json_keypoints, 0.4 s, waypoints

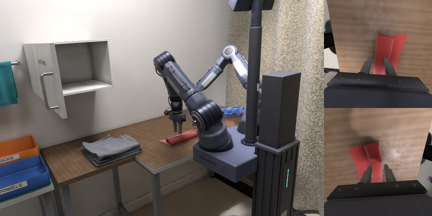R 451 -84 78, 1 -1 -100, -100 -3 -1, 36. L 447 75 80, 0 0 -100, 100 3 0, 36. Base. Camera -707 957 665, 80 -53 -28, -57 -82 -6
{"right": {"points": [450.0, -83.8, 198.4, 478.7, -83.6, 78.5, 422.6, -85.3, 78.2]}, "left": {"points": [446.8, 75.0, 200.3, 474.7, 75.7, 80.3, 418.6, 74.2, 80.4]}, "base": [0.0, 0.0, 0.000]}

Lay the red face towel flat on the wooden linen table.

{"right": {"points": [424.1, -84.7, 153.0, 475.1, -85.0, 40.8, 420.0, -84.7, 29.8]}, "left": {"points": [424.2, 74.2, 153.3, 475.2, 73.9, 41.2, 420.2, 74.4, 30.2]}, "base": [0.0, 0.1, 0.000]}
